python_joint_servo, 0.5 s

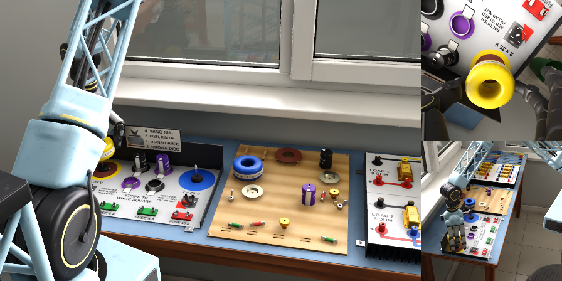R joints -10 49 38 100 -41 46 -67, 601 414 85, -1 -1 -100, -72 70 0, 78, tips 0 -54 176, 30 95 176, 0 47 177, -30 95 176. Torso joints 505. Base. Camera -294 -512 841, 73 44 -52, 49 -87 -4
arm.servo_j([-0.175, 0.854, 0.671, 1.750, -0.708, 0.805, -1.175])
arm.gripper.move(0.078)
arm.move_thumb(0.000, -0.054, 0.176)
arm.move_index(0.030, 0.095, 0.176)
arm.move_middle(0.000, 0.047, 0.177)
arm.move_ring(-0.030, 0.095, 0.176)
torso.move(0.505)
base.move(0.000, 0.000, 0.000)

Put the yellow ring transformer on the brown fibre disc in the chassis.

arm.servo_j([-0.192, 0.887, 0.638, 1.758, -0.737, 0.755, -1.150])
arm.gripper.move(0.063)
arm.move_thumb(0.000, -0.009, 0.164)
arm.move_index(0.030, 0.095, 0.177)
arm.move_middle(0.000, -0.016, 0.151)
